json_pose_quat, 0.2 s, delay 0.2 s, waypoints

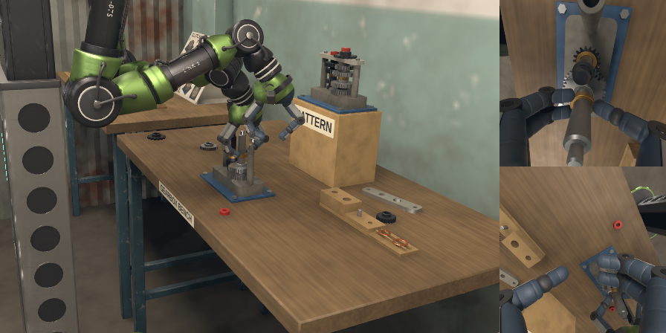R 372 -259 177, 0 0 -100, -89 46 0, 32, tips 0 -25 130, 12 24 130, -12 24 130. L 372 -104 91, -8 1 -100, 100 1 -8, 21, tips 0 20 129, 12 -17 130, -12 -18 131. Base. Camera -224 -1330 529, 43 84 -32, 90 -44 3
{"right": {"position": [0.372, -0.259, 0.177], "rotation": [0.001, -0.518, 0.856, 0.000], "gripper": 0.032, "thumb": [0.000, -0.025, 0.130], "index": [0.012, 0.024, 0.130], "middle": [-0.012, 0.024, 0.130]}, "left": {"position": [0.372, -0.104, 0.091], "rotation": [0.031, -0.704, -0.709, 0.025], "gripper": 0.021, "thumb": [0.000, 0.020, 0.129], "index": [0.012, -0.017, 0.130], "middle": [-0.012, -0.018, 0.131]}, "base": [0.000, 0.000, 0.000]}

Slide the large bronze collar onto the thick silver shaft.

{"right": {"position": [0.372, -0.260, 0.178], "thumb": [0.000, -0.025, 0.129], "index": [0.012, 0.025, 0.131], "middle": [-0.012, 0.025, 0.131]}, "left": {"position": [0.372, -0.103, 0.076], "rotation": [0.025, -0.704, -0.709, 0.022], "gripper": 0.006, "thumb": [0.000, 0.012, 0.126], "index": [0.012, -0.010, 0.126], "middle": [-0.012, -0.009, 0.126]}}
